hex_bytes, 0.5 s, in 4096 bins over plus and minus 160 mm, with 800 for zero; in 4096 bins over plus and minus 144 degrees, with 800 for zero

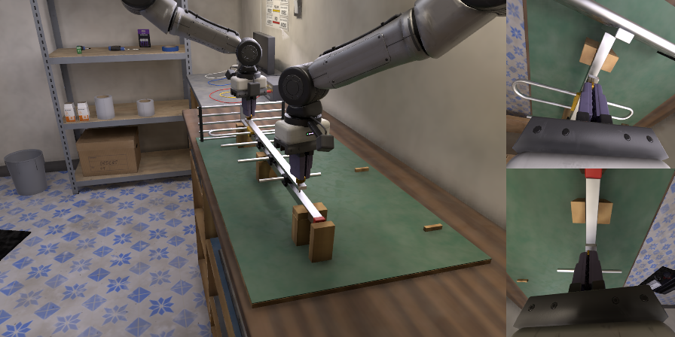R 93 324 701, 0 100 -1, -89 0 -45, 3. L -14 324 1127, 0 100 0, 91 0 41, 3. Base. Camera 463, 0 41 91, 100 0 0

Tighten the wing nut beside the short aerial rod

7FD8058017FE7FFAFFFFB7F080B8018027FFAFEFEE800800800
